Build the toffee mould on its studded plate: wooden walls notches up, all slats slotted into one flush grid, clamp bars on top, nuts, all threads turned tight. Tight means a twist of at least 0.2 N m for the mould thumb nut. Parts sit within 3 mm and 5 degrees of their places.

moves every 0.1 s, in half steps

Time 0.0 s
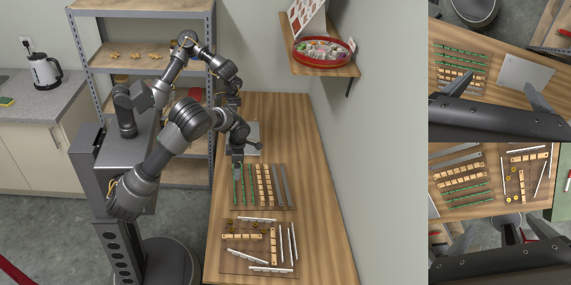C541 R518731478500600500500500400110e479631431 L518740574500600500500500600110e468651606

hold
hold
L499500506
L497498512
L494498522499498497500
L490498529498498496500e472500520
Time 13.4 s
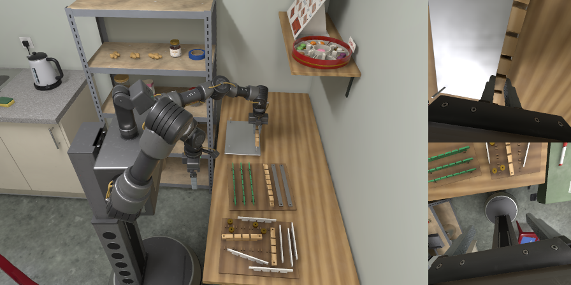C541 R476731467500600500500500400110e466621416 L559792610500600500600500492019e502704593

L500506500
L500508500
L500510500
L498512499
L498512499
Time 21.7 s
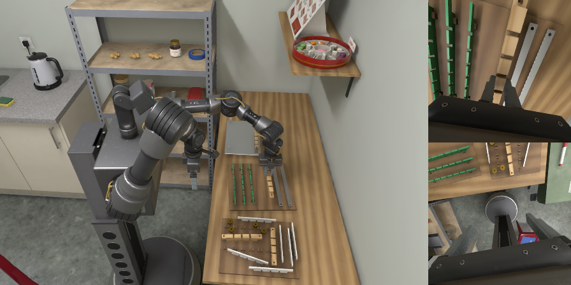C541 R476731466500600500500500400110e466621416 L564792528501600500600499499019e515703556

L457468591499502502500e475464604
L453488602
L453496607499502502500
L452500604502504501500
L453498602
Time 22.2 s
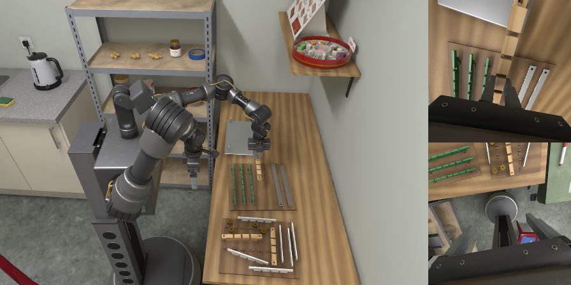C541 R476731467500600500500500400110e466621416 L552789554500600500600500497019e507698584

L452498604500504500500
L453500602
L452500604500502500500e441490579
L452500604502504501500
L453498602
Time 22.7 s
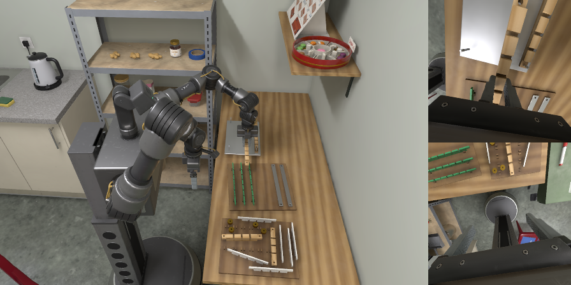C541 R476731467500600500500500400110e465621416 L540789580500600500600500494019e492696605

L453498602
L454498605500502500500
L454500605
L453500602500502500500
L455500599502502501500e440498541
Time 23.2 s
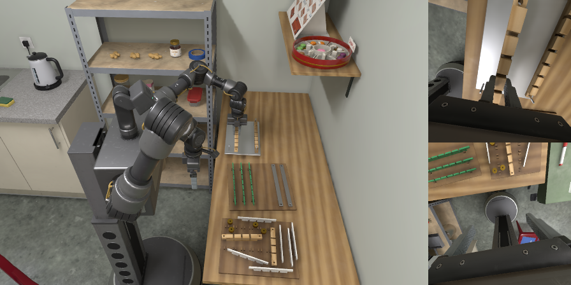C541 R476731467500600500500500400110e465621416 L527789607500600500600500492019e475697620

L459502588e451500531
L468506569e460502525
L476510551500500500500
L484510535
L490510520
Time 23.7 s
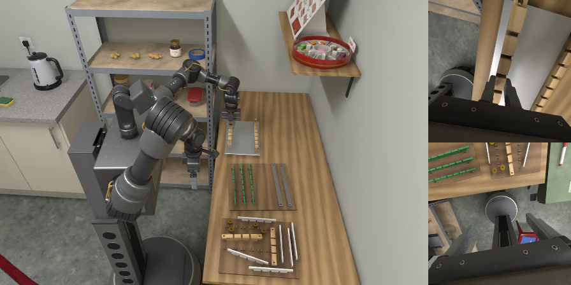C541 R476731467500600500500500400110e466621416 L520791621500600500600500491019e465698626

L498508508
hold
hold
hold
L498500499
L498502499
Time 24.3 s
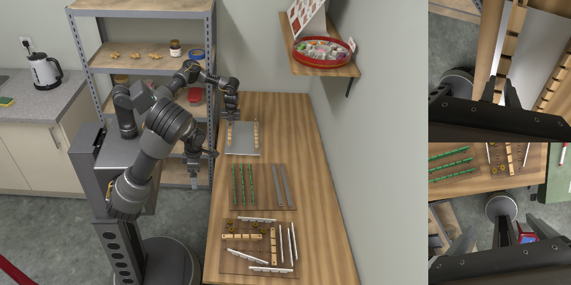C541 R476731467500600500500500400110e466621416 L520792622500600500600500491019e465699626

hold
L501506498
L501510498
L498512499
L500510500
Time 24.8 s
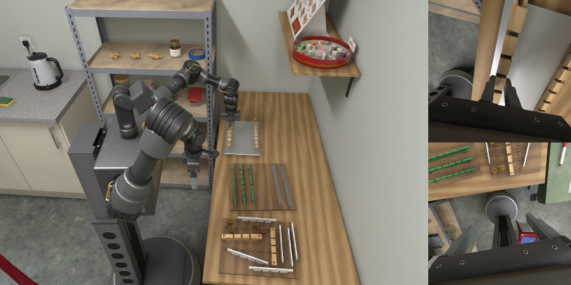C541 R476731467500600500500500400110e466621416 L520795622500600500600500491019e465700626

L500510500
L500510500
L498510499
L500510500
L501512498
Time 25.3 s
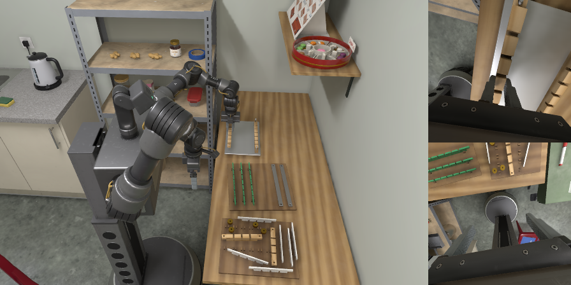C541 R476731467500600500500500400110e466621416 L520798622500600500600500491019e466701626

L500512500
L498512499
L498510499
L498510499
L500510500
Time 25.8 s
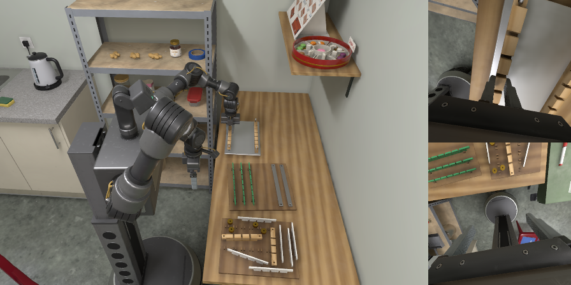C541 R476731467500600500500500400110e466621416 L520801622500600500600500491019e466702626

L500512500
L500512500
L500512500
L500510500
L498510499
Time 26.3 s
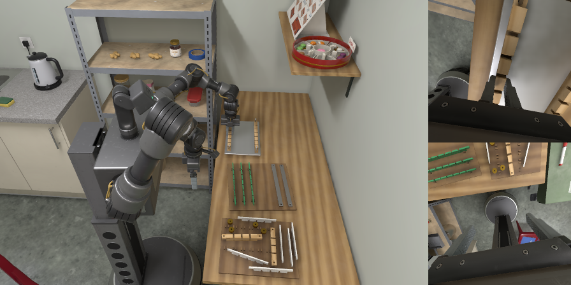C541 R476731467500600500500500400110e466621416 L520804622500600500600500491019e467704625

L498510499
L500508500
hold
hold
hold
L500500500
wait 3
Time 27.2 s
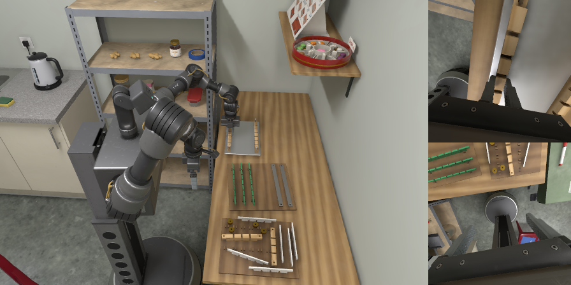C541 R476731467500600500500500400110e466621416 L520805622500600500600500491019e467705625

L500500500500500500510
hold
hold
L500500500
L500496500
L500478500
